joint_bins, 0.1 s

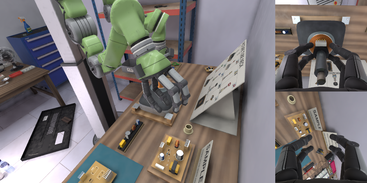R joints 36 8 18 111 48 -132 47, 485 -492 290, 43 -32 -85, 70 -48 53, 46, tips 18 -31 146, 18 31 147, -18 31 147, -18 -31 147. L joints -47 8 61 32 45 -126 -17, 419 -168 181, -1 1 -100, 32 95 1, 42, tips 19 29 146, 18 -29 147, -18 -27 146, -18 27 146. Torso joints 782. Base. Camera 498 -785 557, -26 76 -59, 97 22 -13

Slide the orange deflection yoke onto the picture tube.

128 128 128 128 128 128 128 94 128 128 128 128 128 128 128 128 128 128 128 128 128 128 128 128 128 128 128 101 128 128 128 128 129 128 128 129 128 128 127 128 128 128 128 128
